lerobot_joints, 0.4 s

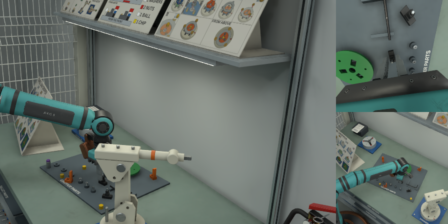R joints 43 4 102 0 74 -129, 520 -429 45, 0 0 -100, -100 7 0, 21. Base. Camera -455 -1405 797, 78 54 -33, 58 -81 4
{"j1.pos": 43.0, "j2.pos": 3.9, "j3.pos": 102.2, "j4.pos": -0.1, "j5.pos": 73.7, "j6.pos": -129.2, "grip.pos": 19, "forward.pos": 0.0, "left.pos": 0.0, "turn_left.pos": 0.0}

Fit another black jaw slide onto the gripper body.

{"j1.pos": 42.9, "j2.pos": 3.9, "j3.pos": 102.6, "j4.pos": 0.0, "j5.pos": 73.3, "j6.pos": -129.1, "grip.pos": 19, "forward.pos": 0.1, "left.pos": 0.1, "turn_left.pos": 0.0}
